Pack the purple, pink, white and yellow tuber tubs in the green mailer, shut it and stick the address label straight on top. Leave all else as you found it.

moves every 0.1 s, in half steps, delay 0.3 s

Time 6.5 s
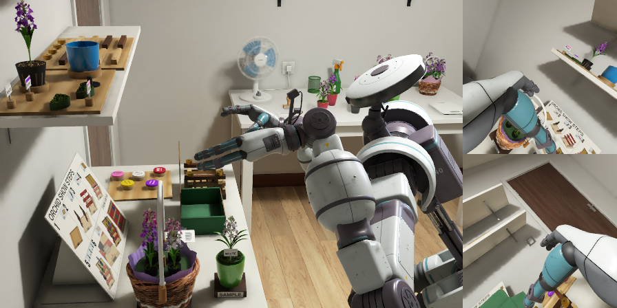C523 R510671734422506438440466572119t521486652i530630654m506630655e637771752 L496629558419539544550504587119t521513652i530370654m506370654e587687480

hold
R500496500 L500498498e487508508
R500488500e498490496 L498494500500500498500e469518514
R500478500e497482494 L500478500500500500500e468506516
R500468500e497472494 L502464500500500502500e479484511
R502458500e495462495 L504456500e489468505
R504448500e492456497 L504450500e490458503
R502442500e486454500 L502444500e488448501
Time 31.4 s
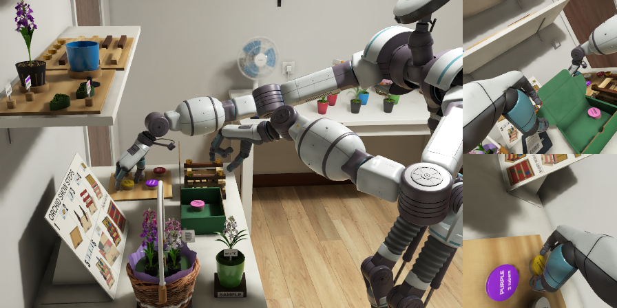C523 R407726714479596520430500429037t522520653i522599655m509554593e542657755 L498668633459591510588542478023t522472654i522412654m509446593e618644533

Rt500504500i500494500
R500496500t500504500i501493500
R500482500t500504500i501493500e496488510
R502466500t500502499i500496499e496484520
R512454502500498500500t500506499i500494499m500500498
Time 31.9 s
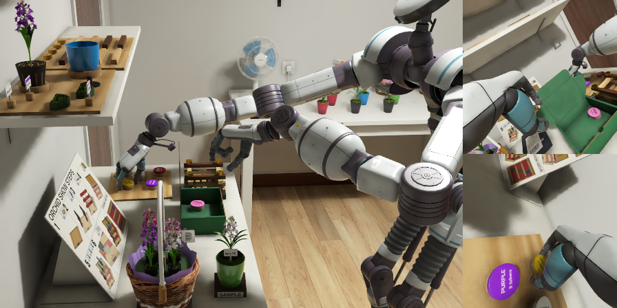C523 R407727714479596520430500429029t521524653i522592655m509554593e542657756 L499668633459591510588542478023t522472654i522412654m509446593e618644533

R530454504500496498500t501510498i501491498m500499496
R556448511500492498500
R578444515500490500500t501511498i501490498m500500496
R596444519498488500500m500500496
R606442517498486498500m500500496
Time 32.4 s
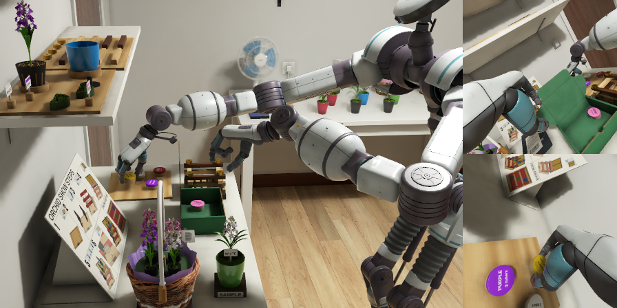C523 R411717715479596521431500427026t521525653i522589655m509554590e545656768 L498668633459591511588542478023t522472654i522412654m509446593e618644533

R614442513498484496500m500500496e553482607
R618446507498482496500e553476601
R624450497498480496500m500500496e555476591
R630458485500476496500e553478579
R630464465500474498500
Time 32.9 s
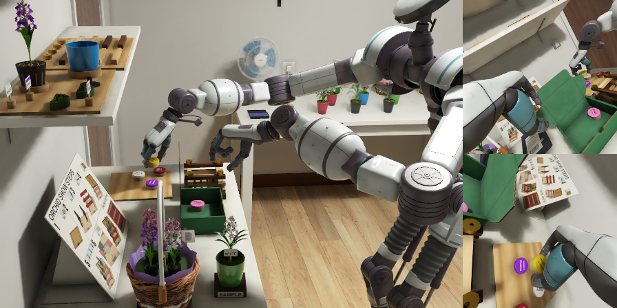C523 R437702718475595518440499420026t521525653i522589655m509554584e559653797 L499668634459591511588542478023t522472654i522412654m509446593e618644533

R623482443498472496500m500501498
R605502415498472496500
R583518395500472496500
R563534385500472496500
R547542388500474498500e471534444
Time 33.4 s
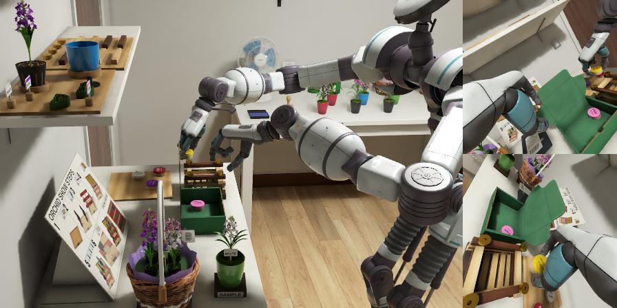C523 R469693710472595512460499409026t521525653i522589655m509554580e568651810 L499668634459591511588542478023t522472654i522412654m509446593e618644533

R537546396500478498500
R529542408500480500500
R525542418498482500500
R519538428498484500500
R513530442500488500500
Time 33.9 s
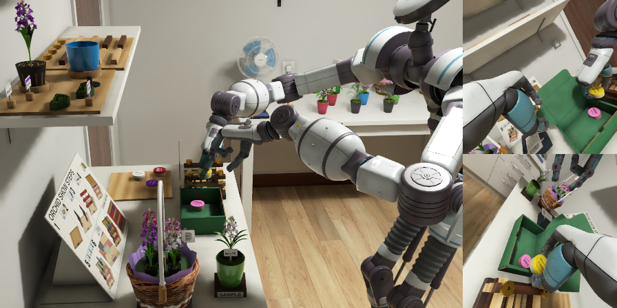C523 R484704679471596506483501402026t521525653i522589655m509555579e562660797 L498668633459591510588542478023t522472654i522412654m509446593e618644533

R510524460500492500500
R504514480
hold
R500498500
hold
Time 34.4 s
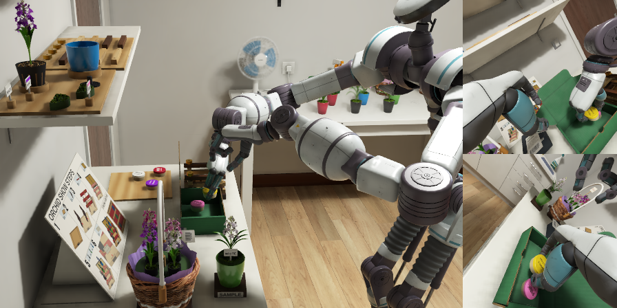C523 R487711666471596503492501400026t521525653i522589655m509555579e559666787 L498668633459591510588542478023t522472654i522412654m509446593e618644533

R500502500
R500516500
R500532500
R500550500
R498560500
